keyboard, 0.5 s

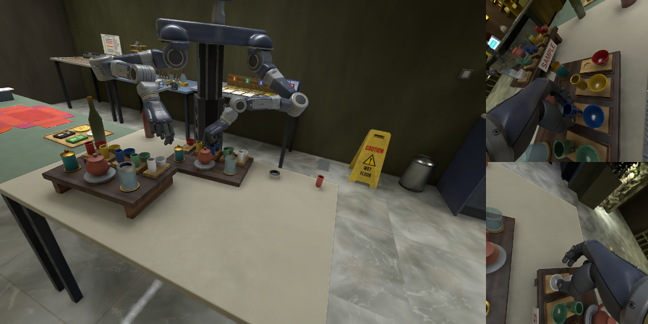R -261 351 752, 0 100 0, 63 0 -77, 35, tips 15 22 124, 23 72 125, 7 72 125, -10 40 66, -22 39 59. L -109 473 972, 1 100 -3, 93 0 37, 21, tips 14 -28 124, 24 -63 125, 6 -64 125, -10 -43 56, -22 -42 51. Base. Camera 560, 4 49 87, 100 -9 0

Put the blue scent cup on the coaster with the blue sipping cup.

R> z27 thumb 0 -16 0 index 0 16 0 middle 0 16 0 L> d1 f1 x2 thumb 0 8 2 index 1 -3 1 middle 0 -5 2
